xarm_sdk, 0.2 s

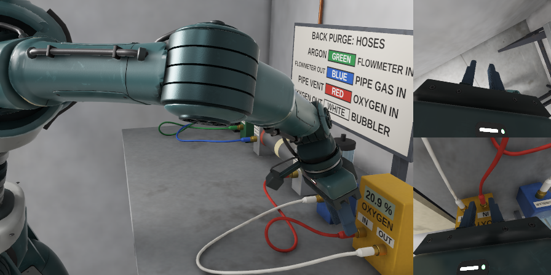R 568 -326 927, 41 -7 -91, 16 99 0, 29. L 5 714 1006, 32 27 -91, 65 -76 0, 28. Base. Camera 106 -811 1288, 36 88 -31, 93 -38 0
right.set_servo_cartesian([567.6, -326.0, 926.5, -179.8, 24.3, 170.6])
right.set_gripper_position(226)
left.set_servo_cartesian([4.7, 714.3, 1005.8, 180.0, -24.8, 40.7])
left.set_gripper_position(213)
base.move(0.0, 0.0, 0.0)

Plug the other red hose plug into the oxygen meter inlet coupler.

right.set_servo_cartesian([547.1, -322.8, 952.3, -179.8, 24.3, 170.7])
right.set_gripper_position(515)
left.set_servo_cartesian([4.6, 714.3, 1005.8, 180.0, -24.8, 40.7])
base.move(0.1, 0.0, 0.0)
